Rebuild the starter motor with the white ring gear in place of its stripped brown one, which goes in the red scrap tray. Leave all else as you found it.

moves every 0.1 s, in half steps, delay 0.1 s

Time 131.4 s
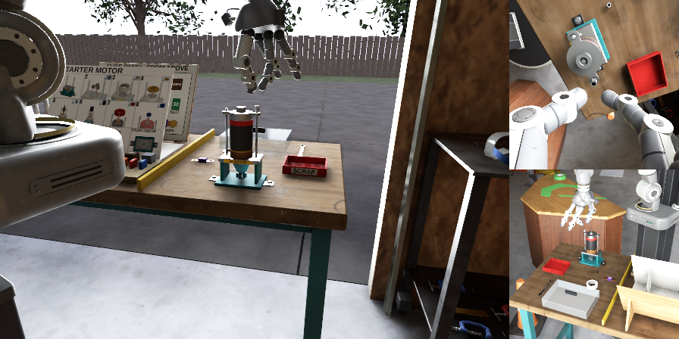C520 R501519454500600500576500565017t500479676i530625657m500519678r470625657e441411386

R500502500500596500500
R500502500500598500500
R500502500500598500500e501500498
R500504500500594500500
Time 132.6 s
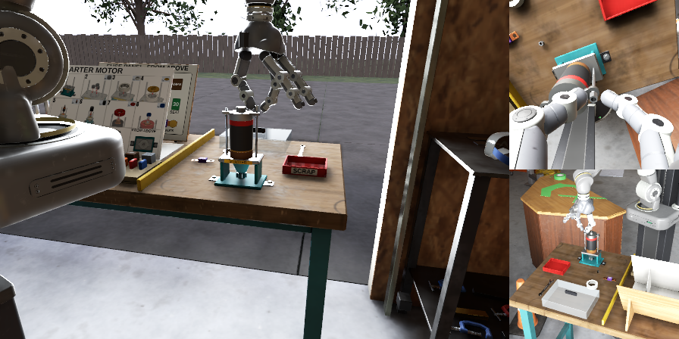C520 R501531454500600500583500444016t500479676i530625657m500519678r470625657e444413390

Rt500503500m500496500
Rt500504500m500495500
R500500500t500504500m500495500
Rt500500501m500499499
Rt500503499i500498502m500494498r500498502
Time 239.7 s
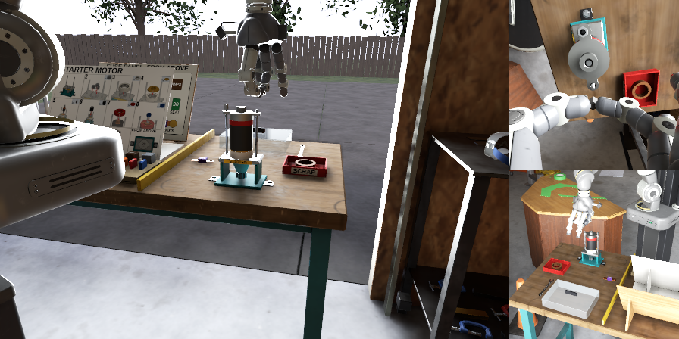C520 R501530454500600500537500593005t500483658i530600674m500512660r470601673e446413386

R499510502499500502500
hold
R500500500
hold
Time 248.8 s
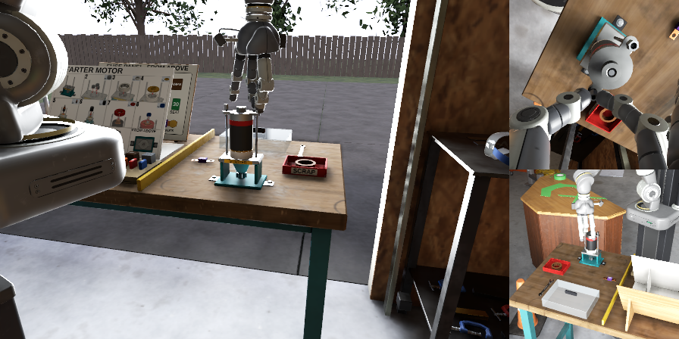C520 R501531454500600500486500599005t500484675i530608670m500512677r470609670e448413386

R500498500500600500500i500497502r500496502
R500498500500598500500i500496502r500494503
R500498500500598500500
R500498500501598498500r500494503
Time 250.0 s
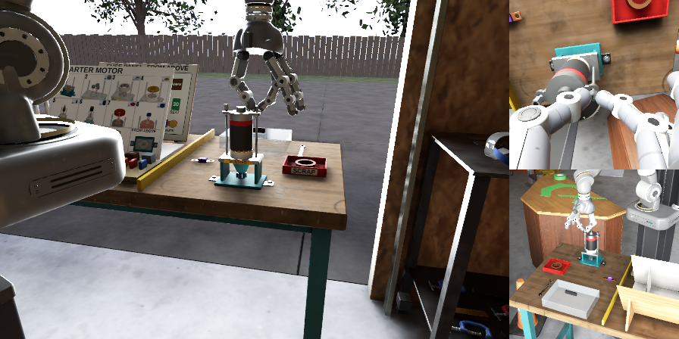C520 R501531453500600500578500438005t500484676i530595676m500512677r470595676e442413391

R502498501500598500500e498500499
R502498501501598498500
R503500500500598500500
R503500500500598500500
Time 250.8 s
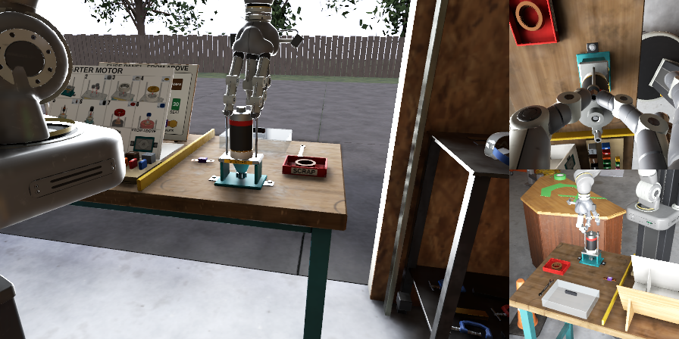C520 R500531454500600500447500415005t500484676i530595677m500513677r470595676e440413393

R501494498500484500500t500499500m500501500
R501496498500436500500t500497500m500503500
R501498498500410500500m500503499
R501500498500402500500t500497500
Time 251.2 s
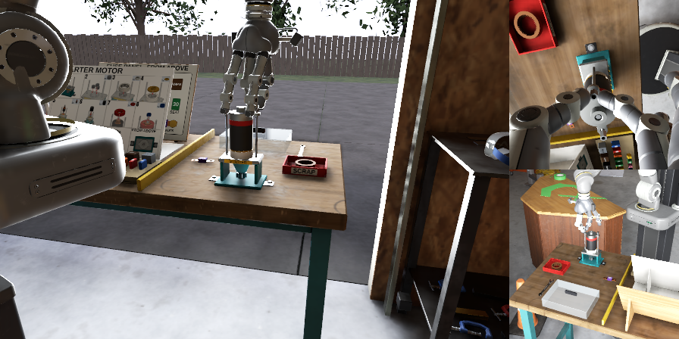C520 R501530454500600500472500404010t500482676i530595677m500515678r470595676e441412392

R500500500500400500500
R500500500500402500500i500514493m500501501r500513493
R502500501500402500500t500499500i500517491m500502501r500520488
R502500501500402500500t500499500i500521487r500521487
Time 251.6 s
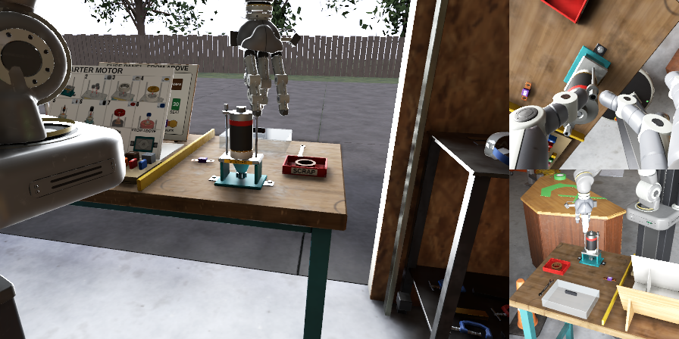C520 R501530454500600500546500411014t500480676i530602673m500517677r470602673e442413391

R500500500500402500500i500517488r500516489
R500500500500402500500i500511492r500511492
R500500500500402500500i500507494e513500490
R498502499499402502500r500503497
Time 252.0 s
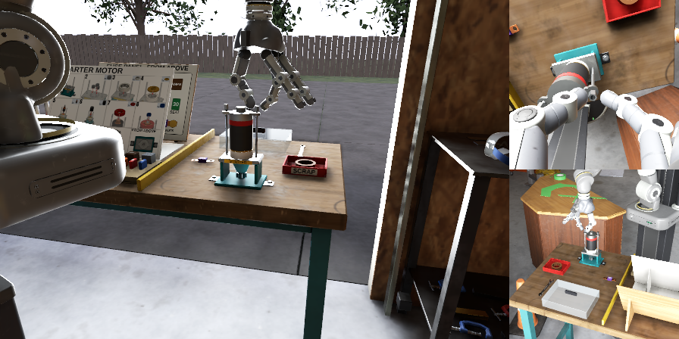C520 R501530454501600500595499468015t500480676i530621660m500518678r470622660e443412390

R498502499499402502500
R499500502502402501500t500498500r500503497
R499500502500404500500r500503497
R500498500500404500500t500499500r500505496
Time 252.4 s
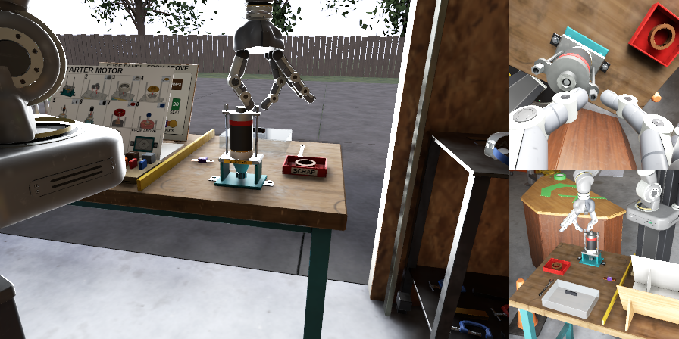C520 R501530454500600500591500542016t500479676i530624658m500518678r470621660e445413388

R500500500500402500500i500501499
R500500500500402500500r500503497
R500500500500402500500
R500500500500402500500
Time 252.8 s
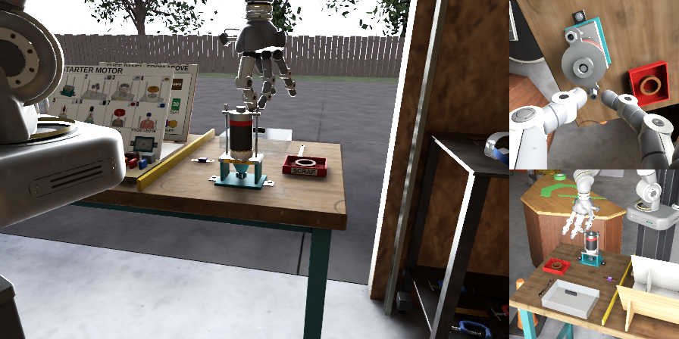C520 R501530454500600500537500593016t500479676i530624657m500518678r470624657e446413387

R500500500500402500500
R498500499500402500500
R498498499500404500500
R500500500500404500500
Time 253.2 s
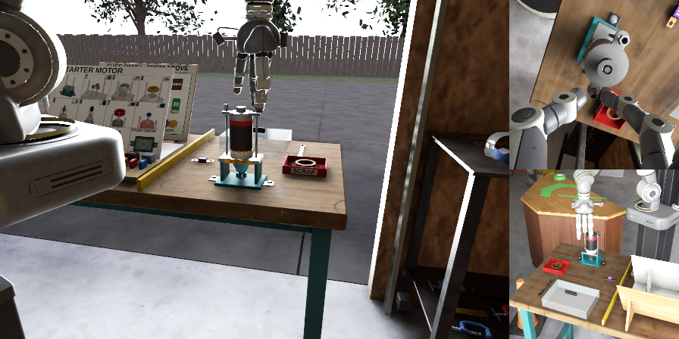C520 R501530454500600500454500589016t500479676i530625657m500518678r470624657e447413385

R500500500498402499500e516504489
R500500500498402499500t500504500m500496500
R500502500500400500500
R500506500500406500500t500504500m500496500
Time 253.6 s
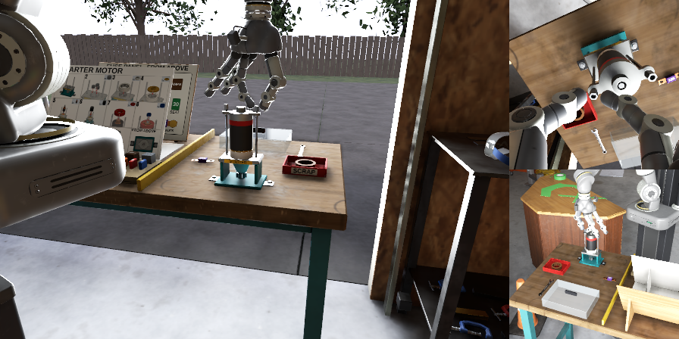C520 R501530454500600500405500532012t500481676i530625657m500516678r470624657e450413383

R500504500500442500500t500504500m500497500
Rt500502499i500499501m500496499r500499501
R500500500500498500500t500505498i500495504m500491496r500493506
Rt500508496i500493506m500487494
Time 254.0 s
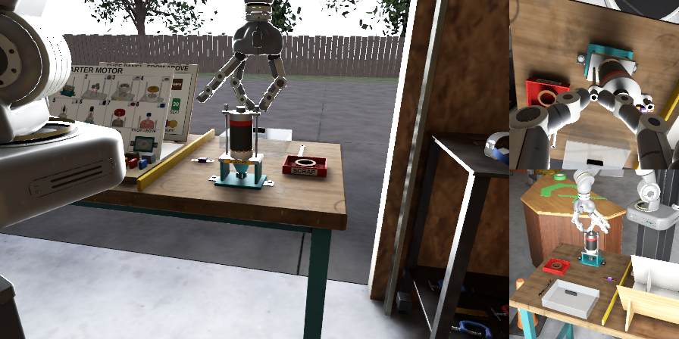C520 R500531454500600500400500507007t500483675i530623658m500513677r470623659e451414383

Rt500506498i500493506m500490496r500492506
R500500500500508500500t500503499i500492506m500496499r500492506
R500500500500542500500i500492506r500492506
R500500500500580500500i500493505r500492505
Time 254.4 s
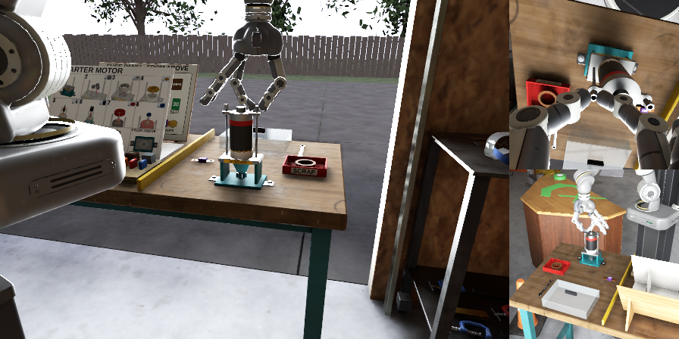C520 R501531454500600500401500513006t500484675i530615665m500513677r470614665e451414383

R500500500500596500500i500493505m500494498r500492505
R500500500500598500500t500504499i500494504m500492497r500492505
R500500500500598500500t500506498i500495503m500490496r500492505
R500500500500598500500t500507498m500489496r500493504
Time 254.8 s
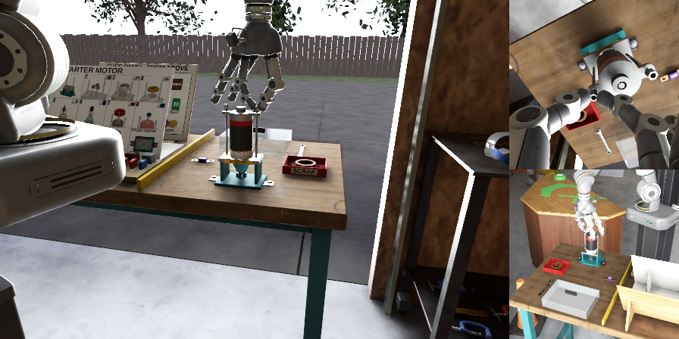C520 R501531454500600500442500582006t500484675i530606671m500513677r470603673e448413385

R500500500500598500500t500508497i500496502m500488495
R501500498500598500500i500496502m500488495r500497501
R501500498500598500500t500509497i500496502m500487495r500497501
R500500500500598500500i500496502r500497501
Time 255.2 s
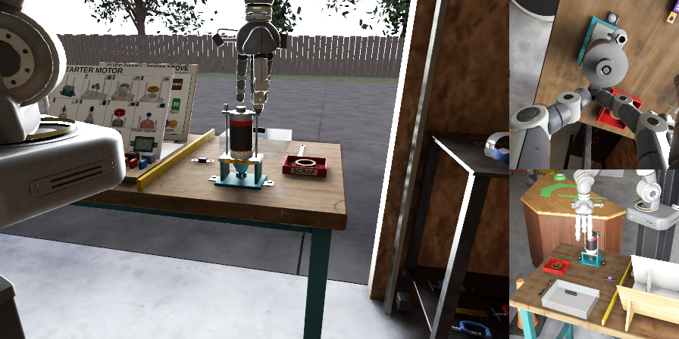C520 R501531454500600500505500600005t500484675i530602673m500512677r470598675e447413387

R500500500500598500500i500496502r500497501
R500500500500598500500
R500500500500598500500t500508497i500497501m500488495
R502500501500598500500
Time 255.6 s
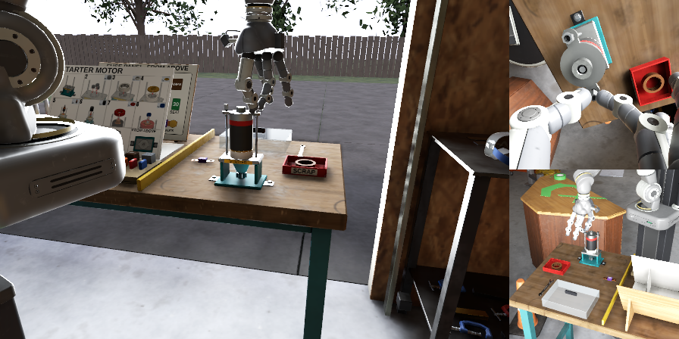C520 R501531454500600499573500569005t500484675i530598675m500512677r470595676e445413389

R500500500501598498500t500507497i500497501m500489495
R500500500501598498500m500489496
R500500500500598500500e500500500
R502500501500596500500
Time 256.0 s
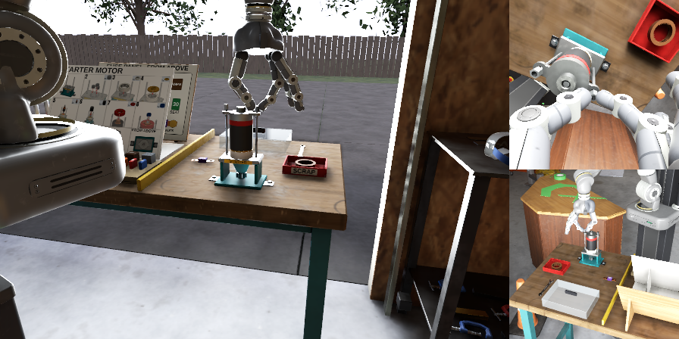C520 R501531454500600500600500490005t500484675i530595676m500513678r470595676e444413390

R503500500500598500500
R500500500500598500500
R500500500500598500500
R500500500501598498500
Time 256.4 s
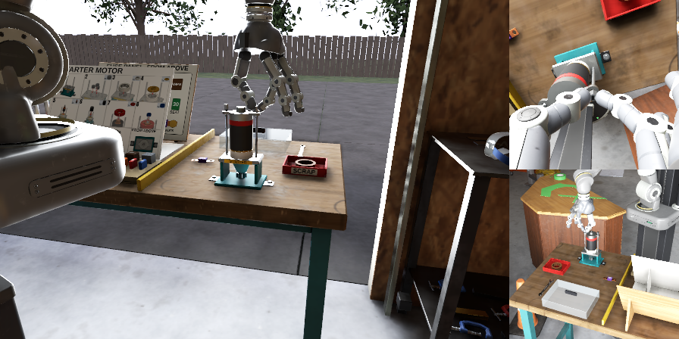C520 R501531454500600500573500431005t500484675i530595676m500512678r470595676e443413391

R500500500501598498500m500491496
R500500500500598500500
R500500500500598500500
R500500500500598500500m500490496
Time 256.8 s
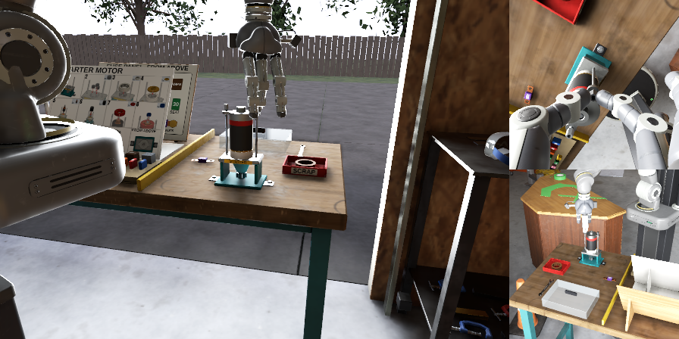C520 R501531454500600500505500400005t500484675i530595676m500512678r470595676e441412392

R500500500500598500500
R500498500500578500500t500504499m500494498
R500496500500538500500t500501500m500499500
R501496498500490500500t500499500m500501500
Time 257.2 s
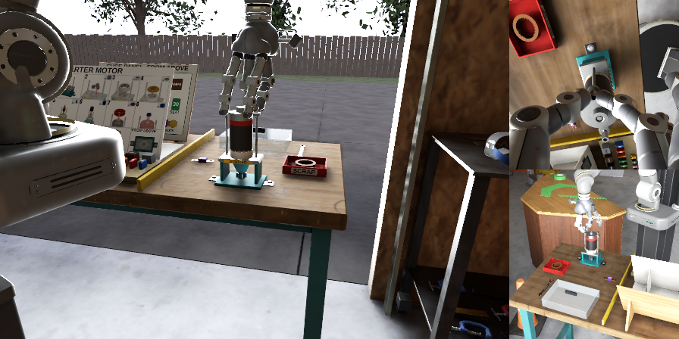C520 R500531454500600500445500416006t500484676i530595676m500513678r470595676e440412393

R503496500500442500500t500497500m500503500
R501498498500412500500t500496499m500503499
R500500500500402500500
R500500500500400500500t500498500i500508496m500503500r500509496
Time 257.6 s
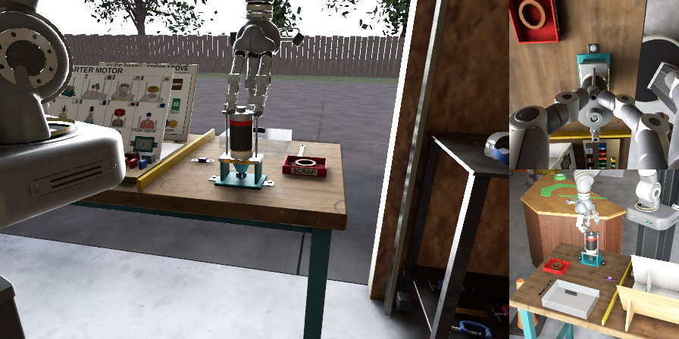C520 R501530453500600500499500400013t500480675i530595676m500516677r470595676e440412392

R500500500500400500500i500518490r500519490
R501500498500402500500i500520488r500520488
R500500500500402500500i500518488r500516489
R499500502500402500500i500513490m500501500r500512490e512500491
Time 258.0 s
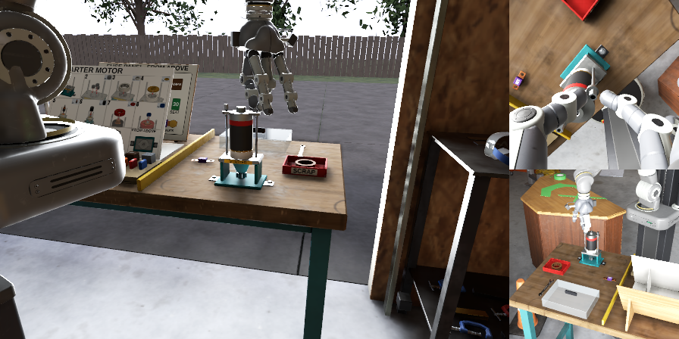C520 R501530454500600500568500427016t500479676i530615664m500518678r470615665e442412391

R500500500500404500500i500509493r500509493
R501500498500404500500
R497500500500402500500t500498501
R499500502500402500500t500498501
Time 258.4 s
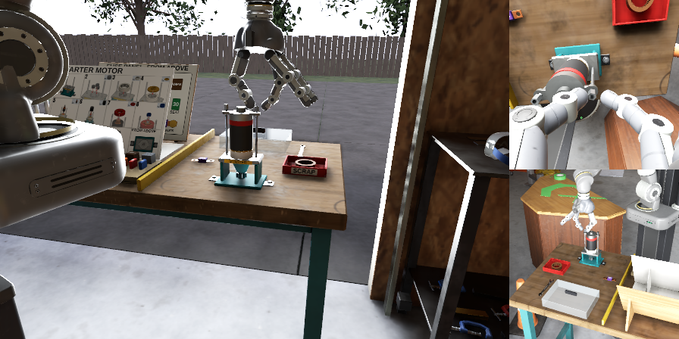C520 R501530454500600500599500484015t500480675i530624657m500519678r470624657e443412389

R499502502499402502500
R500502500499402502500
R500500500500402500500
R500498500500402500500r500500499
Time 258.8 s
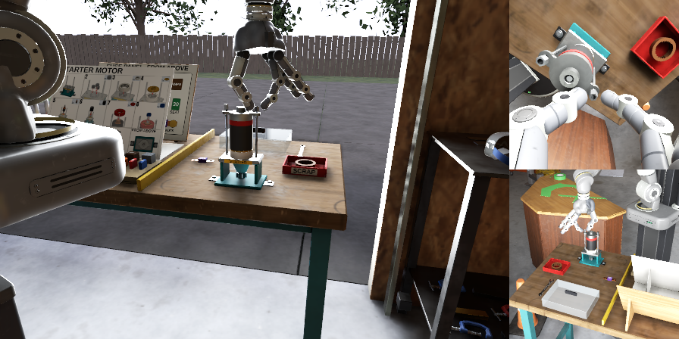C520 R501530454500600500577500564017t500479676i530624657m500519678r470624658e445413389

R500498500500402500500
R500500500500402500500r500501499
R500500500500404500500
R498500499500404500500
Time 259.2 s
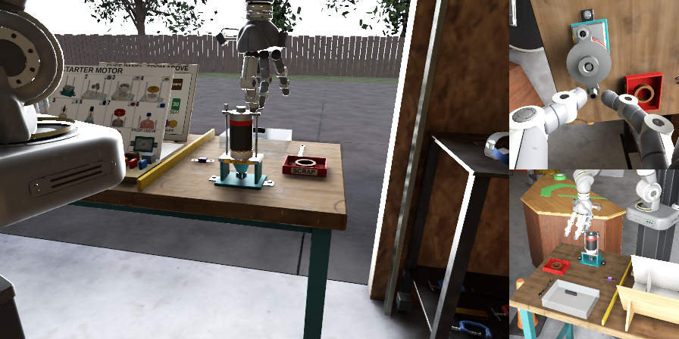C520 R501530454500600500511500599017t500479676i530624657m500519678r470625657e446413387

R500500500500402500500i500500499e511502489
R500500500500402500500
R500500500500402500500i500501499
R498500499500402500500i500503497
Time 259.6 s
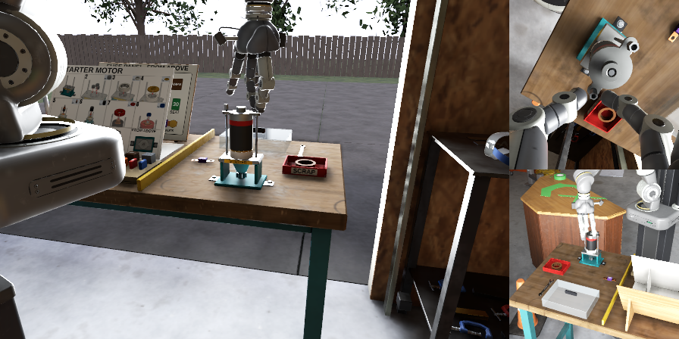C520 R501530454500600500440500580017t500479676i530621661m500519678r470625657e448413385

R498500499500402500500t500505500m500496500
R500504500500400500500
R500506500500404500500t500506500m500496500
R500504500500438500500t500502500m500499500
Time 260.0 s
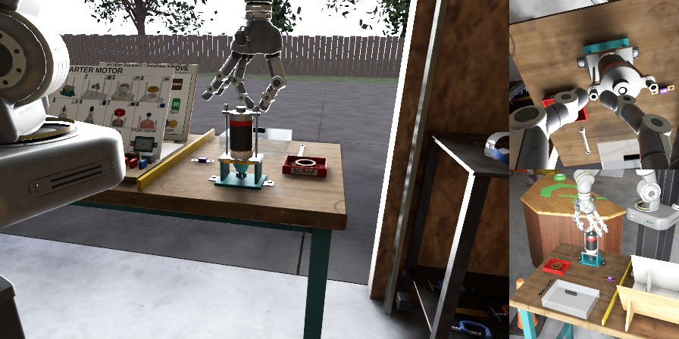C520 R501530454500600500403500525010t500482676i530620661m500515678r470625657e450413384

Rt500504498i500503497m500495498r500497502
R498500499500498500500t500507497i500499501m500489496r500493506
Rt500509496i500495504m500487495r500493506
R500500500500506500500i500493505r500492506
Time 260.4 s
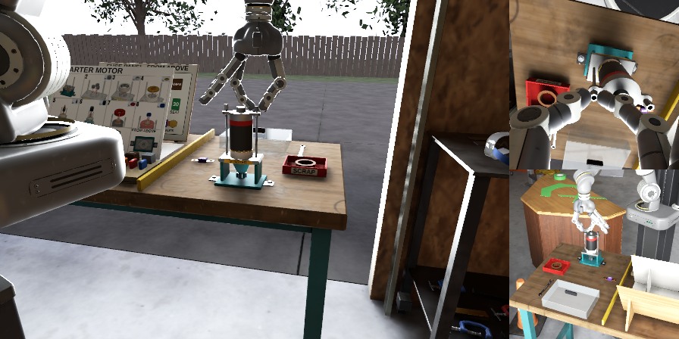C520 R501531454500600500400500507005t500484676i530618663m500513677r470619661e450413383

R500500500500538500500t500509496i500492506m500488495r500492506
R500500500500576500500i500492505r500492506
R500500500500596500500t500509497i500492505r500492505
R500500500500598500500r500492505
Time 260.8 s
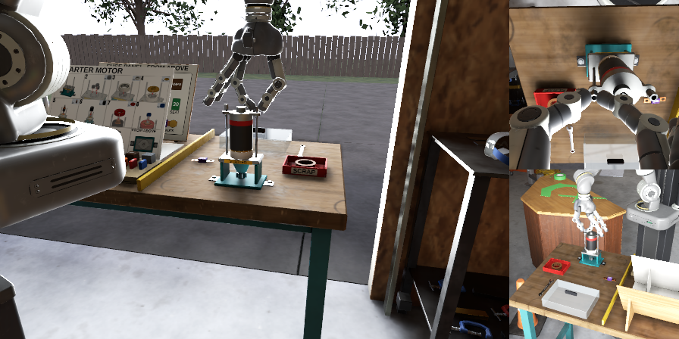C520 R501531454500600500411500545005t500485675i530609669m500513677r470611668e449413385

R500500500500598500500i500494503r500492505
R500500500500598500500i500494503r500492505
R502500501500598500500i500494503r500492504
R502500501500598500500i500494503r500496502
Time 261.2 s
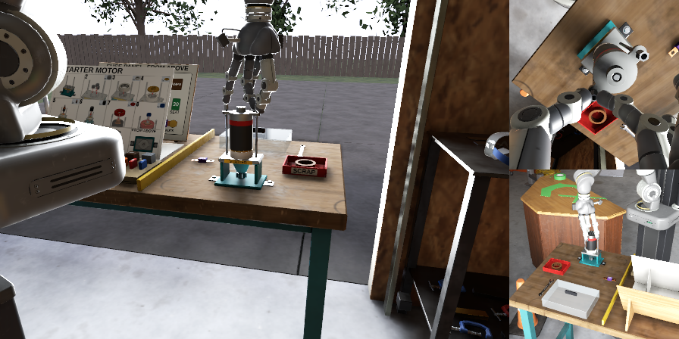C520 R501531454500600500466500594005t500485676i530601673m500513677r470601674e447413387

R502500501500598500500i500495502r500497501e499500502
R502500501500598500500r500497501
R502500501500598500500
R502500501500598500500
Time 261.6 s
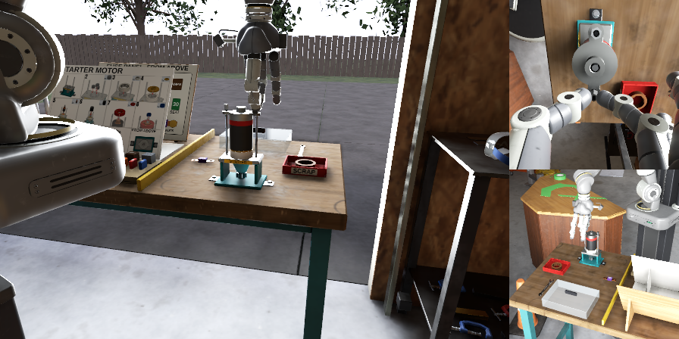C520 R501531454500600500540500592005t500485676i530596676m500513677r470596676e446413388

R503500500500598500500
R503500500500598500500
R502500501501598498500
R503500500501598498500
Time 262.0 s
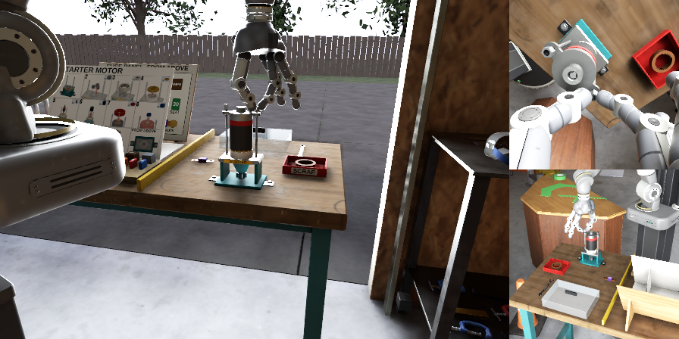C520 R501531454500600500595500530005t500484676i530595676m500513677r470595676e444413389

R501500498500598500500
R501500498500598500500
R501500498500598500500
R501500498500598500500t500508497i500499501m500489496r500499500
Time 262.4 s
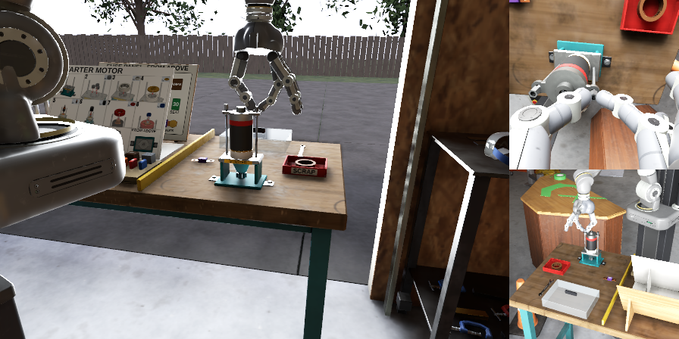C520 R501531454500600500594500465005t500484676i530595676m500513677r470595676e443413391

R501500498500596500500
R501500498498596499500
R501500498498598499500i500499500m500490496
R500500500500600500500t500508497m500491496
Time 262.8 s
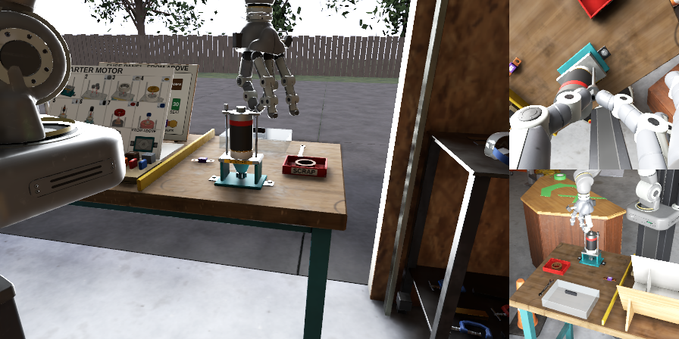C520 R501531454500600500535500406005t500484676i530594677m500513677r470594676e441413392

R501500498501598498500t500507497
R501500498500598500500e497500500
R500500500500598500500m500491497
R501498498500582500500t500504498m500495498
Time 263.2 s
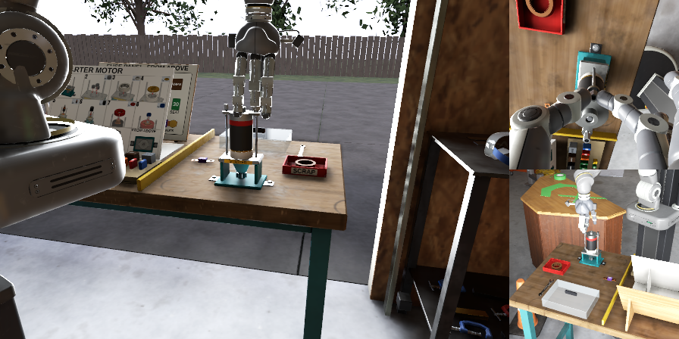C520 R501531454500600500461500408005t500484676i530594676m500513677r470594676e440413393

R500496500498544499500t500501500m500499500
R501494498498496499500t500499500m500501500
R501496498500446500500t500497500m500502500
R500498500500412500500t500496500m500503500
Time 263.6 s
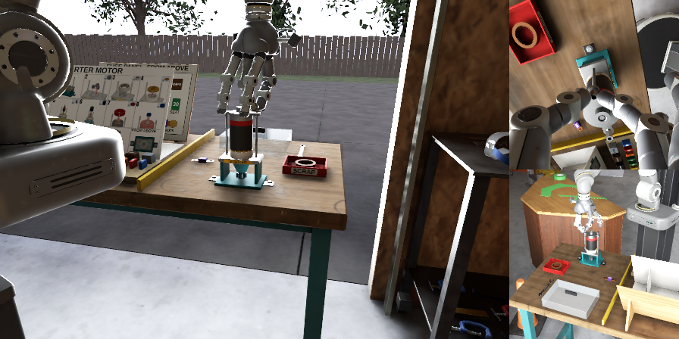C520 R501530454500600500453500412008t500483676i530594676m500514678r470594676e440412393

R500500500500402500500
R500500500500400500500t500497500i500507497m500502500r500507497
R500500500500402500500i500518490m500502500r500519490
R500500500500402500500i500520489r500520489
